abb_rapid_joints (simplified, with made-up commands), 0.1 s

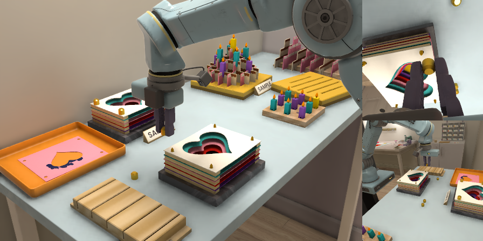R joints 0 35 -6 74 -20 84 -120, 643 -38 924, 0 0 -100, 100 -2 0, 14. Torso joints 366. Base. Camera 172 467 1264, 59 -69 -42, -76 -65 -2
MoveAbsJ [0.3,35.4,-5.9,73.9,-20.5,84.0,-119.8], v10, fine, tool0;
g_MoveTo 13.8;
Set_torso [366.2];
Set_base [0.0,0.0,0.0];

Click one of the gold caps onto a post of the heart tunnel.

MoveAbsJ [0.6,27.9,-5.7,86.4,-19.1,78.0,-118.1], v500, fine, tool0;
g_MoveTo 0.0;
Set_base [0.1,0.0,0.0];
